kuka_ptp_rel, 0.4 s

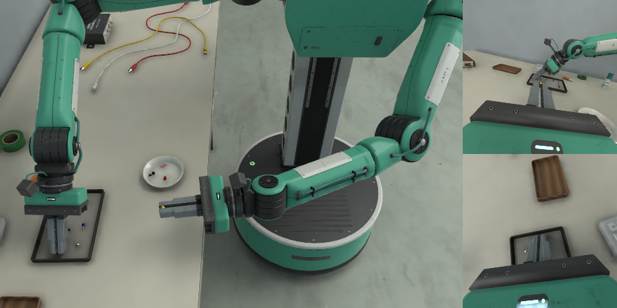R joints 60 83 -79 89 -101 31 10, 616 -634 20, 64 0 -77, 0 -100 0, 4. L joints 46 -17 -62 59 109 -20 105, 571 -411 94, 16 -99 0, -99 -16 0, 6. Torso joints 575. Camera 1078 -270 830, -67 -1 -75, -2 100 0

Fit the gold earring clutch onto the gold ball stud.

R: PTP_REL {A1 1.64, A2 1.50, A3 1.75, A4 2.96, A5 -0.52, A6 3.57, A7 1.12}
R: GRIP(0.0)
L: PTP_REL {A1 0.00, A2 0.05, A3 -0.04, A4 0.09, A5 -0.02, A6 0.04, A7 0.06}
L: GRIP(0.0)
